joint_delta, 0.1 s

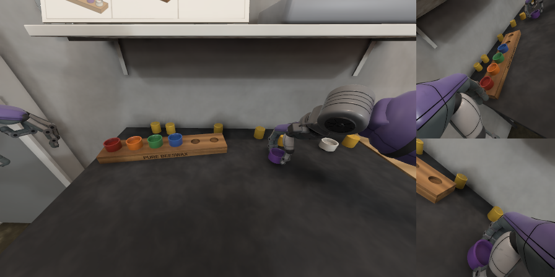R joints 135 64 -93 116 -115 67 -127, 564 -226 34, 0 0 -100, 100 8 0, 43, tips 15 15 124, 24 73 125, 7 73 125, -10 41 59. L joints 106 89 -47 96 109 -78 -26, 477 424 122, -1 0 -100, -81 58 1, 67, tips 15 -6 125, 24 -87 125, 6 -88 125, -10 -40 66. Torso joints 236. Base. Head 0 35. Camera 224 0 334, 82 0 -57, 0 -100 0

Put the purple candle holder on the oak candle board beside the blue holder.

R529487524488539536485485t502522496i498488497m499489497r500500499 L500500500500500500500501t500500500i500500500m500501500r500500500 B500500500
